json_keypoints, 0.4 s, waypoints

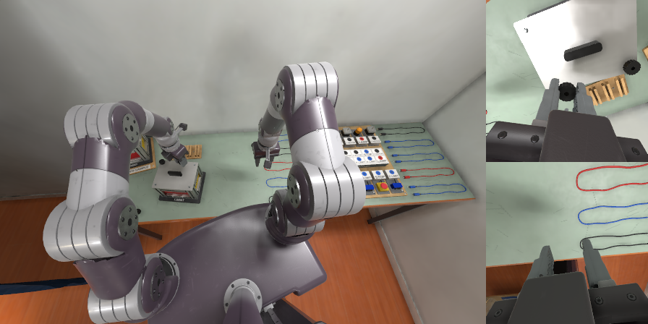R 328 -259 205, 0 1 -100, -25 -97 -1, 44. L 470 61 200, 1 0 -100, 83 56 1, 24. Base. Camera 4 -27 889, 45 -19 -87, -39 -92 0
{"right": {"points": [328.2, -260.2, 325.2, 335.8, -228.5, 205.3, 319.6, -290.4, 205.0]}, "left": {"points": [469.6, 60.7, 320.2, 488.7, 73.2, 200.3, 452.2, 48.7, 200.0]}, "base": [0.0, 0.0, 0.000]}

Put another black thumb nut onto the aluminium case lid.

{"right": {"points": [328.2, -260.4, 325.1, 335.8, -228.8, 205.2, 319.5, -290.6, 204.9]}, "left": {"points": [471.8, 16.2, 298.5, 483.7, 28.7, 178.4, 461.3, 1.9, 178.5]}, "base": [0.0, -0.1, 0.000]}
